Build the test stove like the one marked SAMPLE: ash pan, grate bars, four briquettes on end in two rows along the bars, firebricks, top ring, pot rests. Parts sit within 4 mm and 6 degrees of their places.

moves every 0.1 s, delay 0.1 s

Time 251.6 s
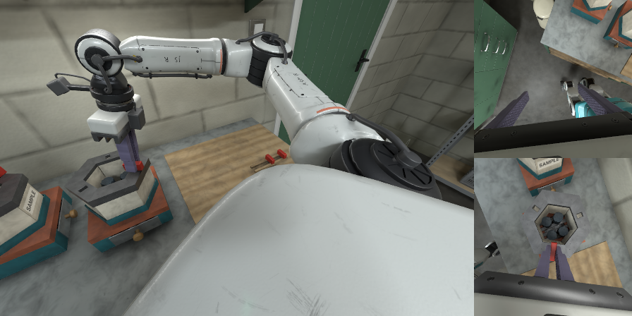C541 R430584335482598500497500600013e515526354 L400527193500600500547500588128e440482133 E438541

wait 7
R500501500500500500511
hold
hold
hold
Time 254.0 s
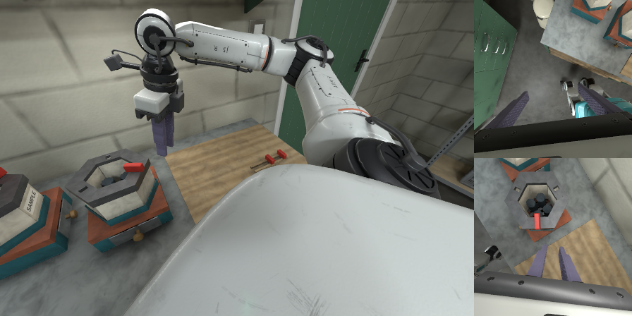C541 R452578347479598504518500598030e539528355 L400527193500600500547500588128e439482133 E438541

R546518526501512501500
R546518525501512501500
R545518525501512501500
R545517525501512501500
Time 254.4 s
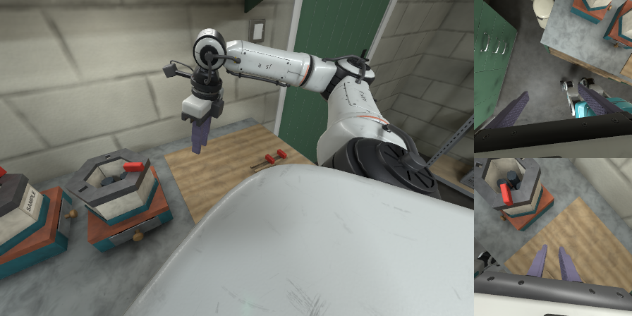C541 R473586358477597508535500593030e561537350 L400527193500600500547500588128e439482133 E438541

R545517525501512501500
R546517526501512501500
R546518526501512501500e532516473
R546518526501512501500
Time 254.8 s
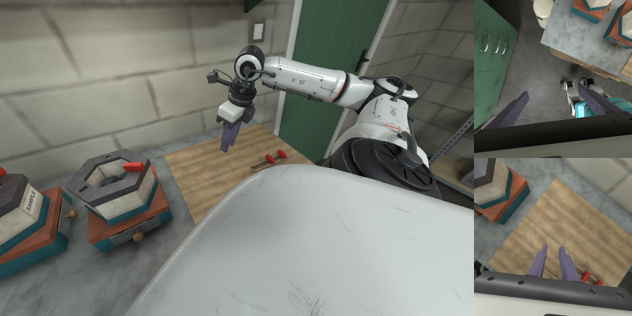C541 R493593369477596514552500585030e579543340 L400527193500600500547500588128e439482133 E438541

R545517525501512501500
R546517525502512501500
R546517525502512501500e519509475
R546518525502512501500e515510477
